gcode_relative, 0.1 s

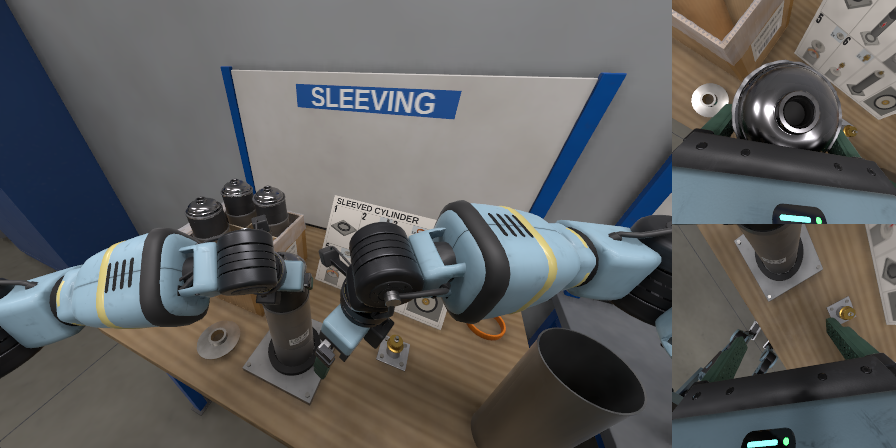R 408 -16 979, 15 17 -97, 77 -64 0, 110. L 531 108 980, 57 -2 -82, -4 -100 0, 96. Base. Camera 184 0 1368, 82 0 -57, 0 -100 0

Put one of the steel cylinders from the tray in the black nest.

T2 G91 G1 X0.0 Y0.0 Z0.0 A0.0 B0.0 C0.0 S86.1
